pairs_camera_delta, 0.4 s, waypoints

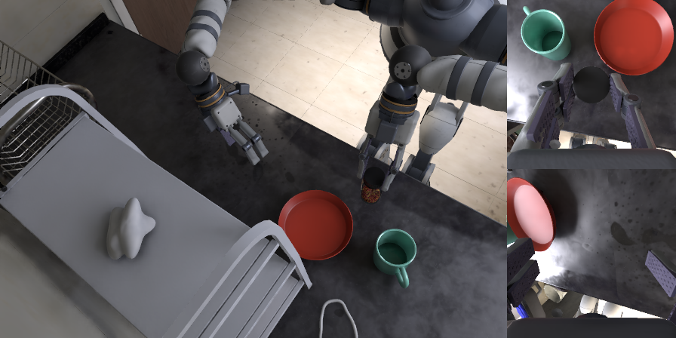R -19 -42 974, 45 70 56, -52 -30 80, 120. L 247 10 851, -9 81 59, -88 -34 33, 41. Camera 1709, -14 -47 -87

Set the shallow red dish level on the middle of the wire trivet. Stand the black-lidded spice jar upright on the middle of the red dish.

R: position x=+0 y=+0 z=+0 rotation rx=+0.0 ry=+0.1 rz=-0.1 | L: position x=-93 y=+40 z=-6 rotation rx=-0.5 ry=-0.6 rz=+0.7 grip=-11
